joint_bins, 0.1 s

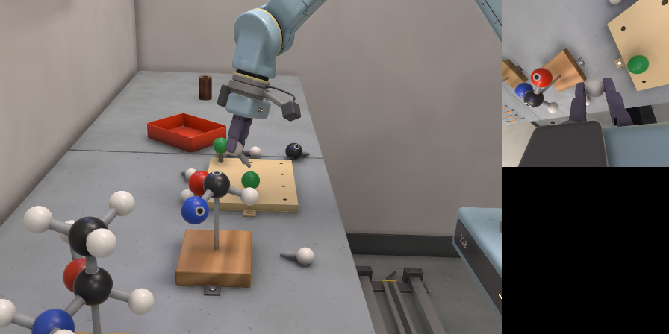R joints 22 32 9 104 10 40 -18, 587 -93 147, 24 22 -94, -35 -89 -30, 24. Torso joints 482. Base. Camera 554 819 475, 0 -93 -37, -100 -1 3

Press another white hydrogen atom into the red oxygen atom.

126 127 128 127 137 122 138 0 128 128 128 128
